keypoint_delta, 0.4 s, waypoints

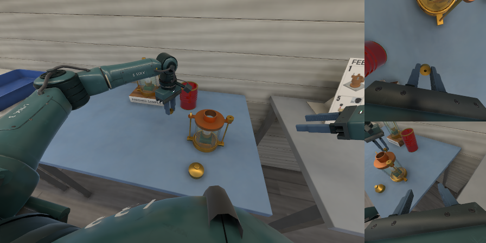R 392 292 296, -46 65 61, 80 0 60, 63. L -55 384 472, 0 100 0, -61 0 -79, 25. Base. Head 13 44. Camera 486, 0 70 72, 100 0 0

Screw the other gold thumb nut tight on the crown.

L536430448513499499485500496 B500500500
